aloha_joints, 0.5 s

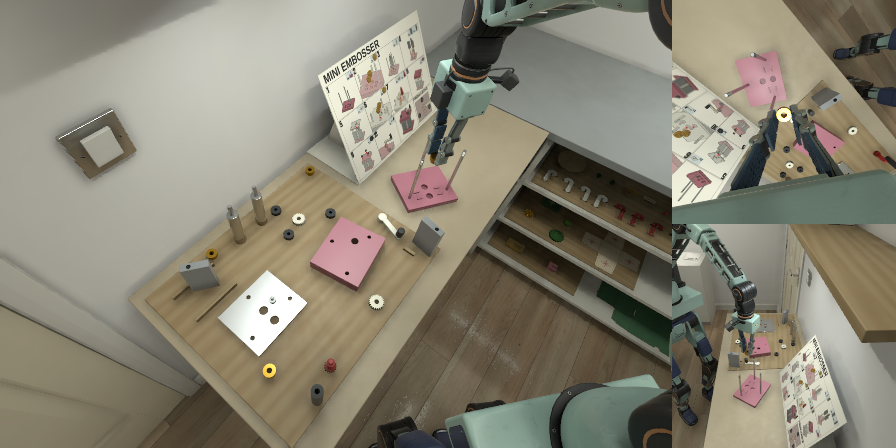R joints -11 39 -15 88 11 55 74, 580 11 214, -1 0 -100, -99 -16 1, 24. Torso joints 431. Base. Camera 84 346 743, 54 -14 -83, -18 -98 4
[-0.198, 0.673, -0.257, 1.534, 0.188, 0.966, 1.296, 0.17, 0.431, 0.000, 0.000, 0.000]

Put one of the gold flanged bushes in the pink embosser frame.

[-0.127, 0.860, -0.254, 1.466, 0.245, 0.851, 1.303, 0.00, 0.431, 0.000, 0.000, 0.000]
